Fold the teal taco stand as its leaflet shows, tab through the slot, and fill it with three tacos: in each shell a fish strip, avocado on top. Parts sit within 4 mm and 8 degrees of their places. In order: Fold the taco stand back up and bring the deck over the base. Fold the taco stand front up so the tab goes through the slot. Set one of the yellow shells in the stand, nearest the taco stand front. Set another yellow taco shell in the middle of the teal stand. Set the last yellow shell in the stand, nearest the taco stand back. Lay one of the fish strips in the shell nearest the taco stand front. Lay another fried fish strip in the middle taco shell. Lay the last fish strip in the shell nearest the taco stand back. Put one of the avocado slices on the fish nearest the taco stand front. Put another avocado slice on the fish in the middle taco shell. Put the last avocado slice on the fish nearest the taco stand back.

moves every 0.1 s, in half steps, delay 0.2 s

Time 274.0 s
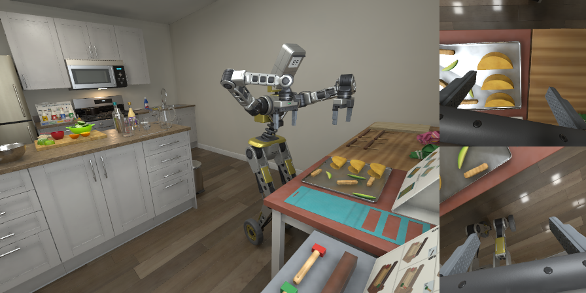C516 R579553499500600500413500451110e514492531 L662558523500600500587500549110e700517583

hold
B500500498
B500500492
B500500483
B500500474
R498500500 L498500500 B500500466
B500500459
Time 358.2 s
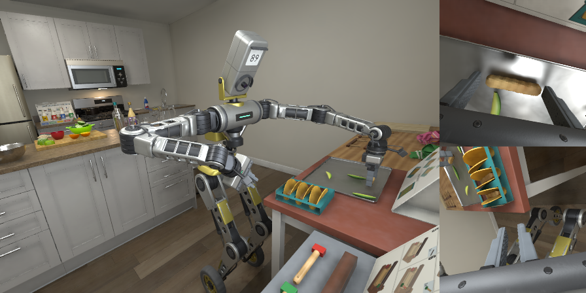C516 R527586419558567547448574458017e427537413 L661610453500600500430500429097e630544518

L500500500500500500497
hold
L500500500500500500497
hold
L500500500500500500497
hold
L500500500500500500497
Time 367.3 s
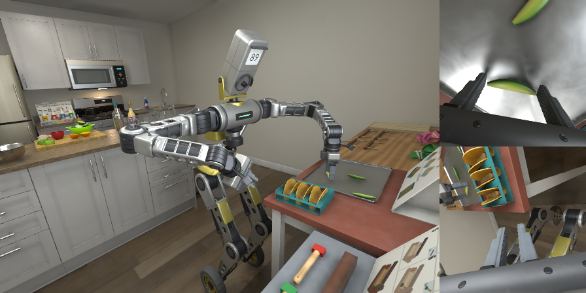C516 R527586419558567547448574458017e427536413 L627612476500600500471500404077e634541546

hold
hold
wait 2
L500484498
L494466496
L475458485500506500500
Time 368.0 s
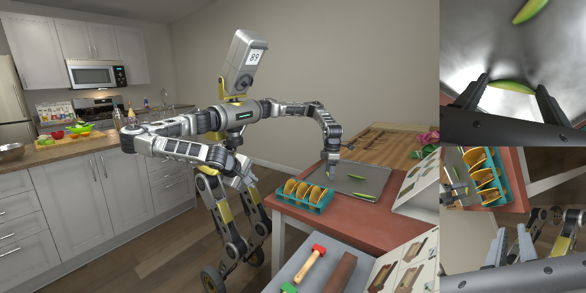C516 R527586419558567547448574458017e427536413 L627612476500600500471500404075e634541546

L453460474500512500500
L437460462500516500500
L426460457500520500500
L420462453500520500500e496482432
L420466453500520502500e491482426
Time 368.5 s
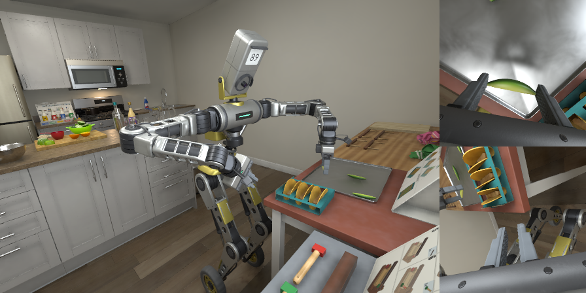C516 R527586419558567547448574458017e427536413 L616601469500600500462500407075e635538540

L418476453500520502500e485490426
L416486451500520500500e479492421
L416496451500520500500
L416500451500520500500
L416502451500520500500
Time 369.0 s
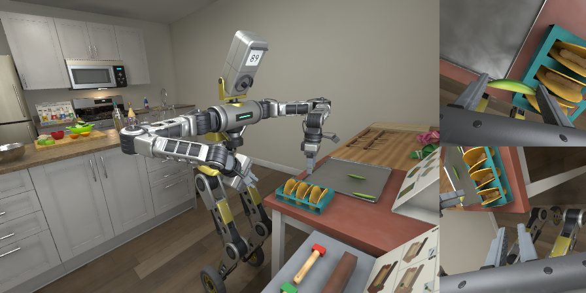C516 R527586419558567547448574458017e427537413 L593594456500600500445500417075e631535519

L420502453500518502500
L437500462500514502500
L457500475498510500500
L478500489498506500500
hold
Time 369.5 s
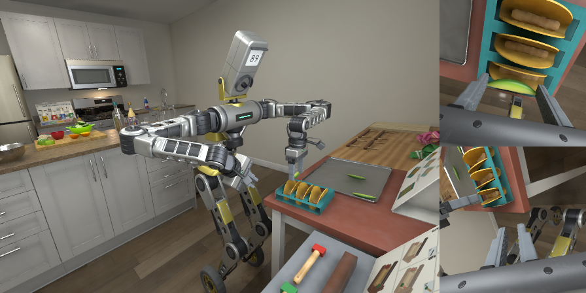C516 R527586419558567547448574458017e427537413 L574594444500600501433501426075e621536499

hold
hold
hold
L500514496
L498530496500502500500
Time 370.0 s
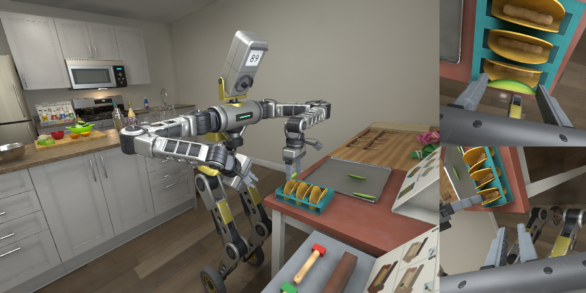C516 R527586419558567547448574458017e427537413 L571594443500600500431500428075e620536496

L498540498
L500542498
L500536500
L500530500
L500522500
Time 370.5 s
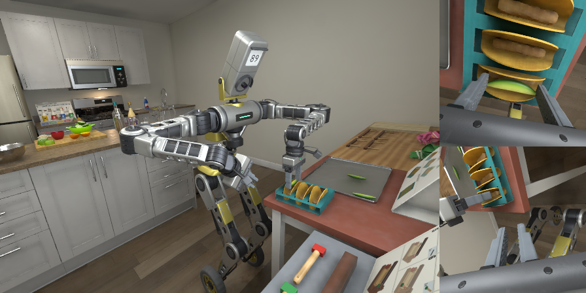C516 R527586419558567547448574458017e427537413 L571603442500600500430500428075e619540496

L500514500
L500508500
hold
L500500500
hold
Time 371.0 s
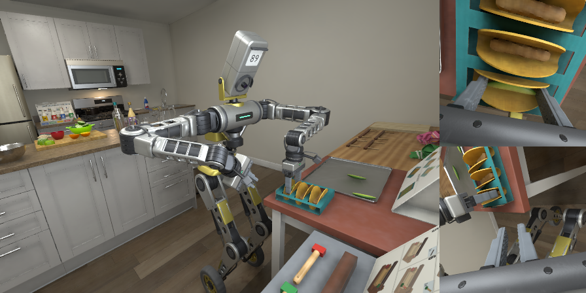C516 R527586419558567547448574458017e427537413 L571607442500600500430500428075e619543496

L500500500500500500512
hold
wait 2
L500496500
L500480500
L500460500
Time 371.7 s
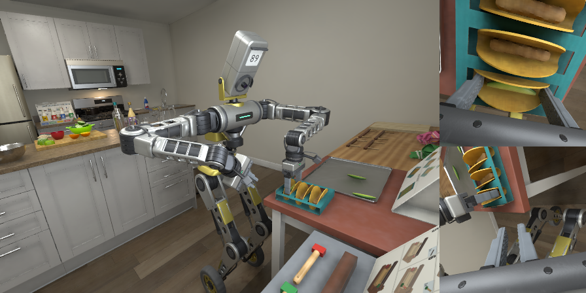C516 R527586419558567547448574458017e427537413 L571607442500600500430500428087e618543495

L502446500
L508444502500504500500
L530460509500516500500
L555482516500530500500
L577494521500540500500
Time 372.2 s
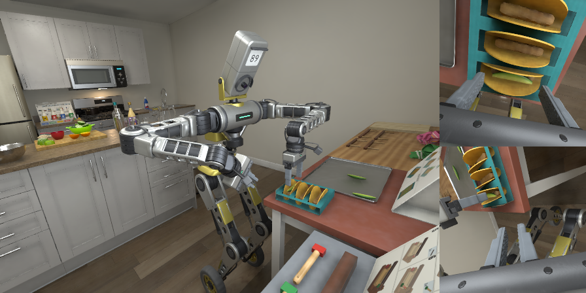C516 R527586419558567547448574458017e427537413 L572597442500600500429500429087e619537496

L589496527500548500500
L595498529500552500500
L597500527500554500500
L599504527500554500500
L597508529500554500500e522498559
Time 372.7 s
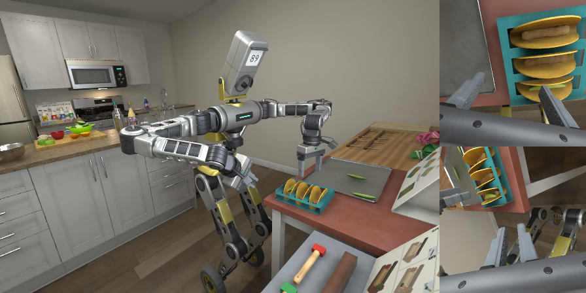C516 R527586419558567547448574458017e427537413 L593594449500600500408500461087e628536511

L597514529500554500500e516498553
L597516527500554498500
L595518529500554498500
L595518529500554500500
L597518527500554500500
